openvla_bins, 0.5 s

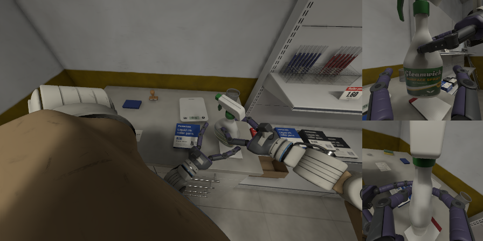R 175 15 455, -55 -39 74, 72 -67 18, 36, tips 0 -28 145, 0 25 146. L 151 62 489, 72 -66 21, 66 57 -49, 126, tips 0 74 146, 0 -74 147. Camera 585, 0 -66 -75

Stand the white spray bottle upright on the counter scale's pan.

128 128 128 128 128 128 42 128 128 128 128 128 128 151 108 136 126 125 131 170 128 114 129 128 147 128
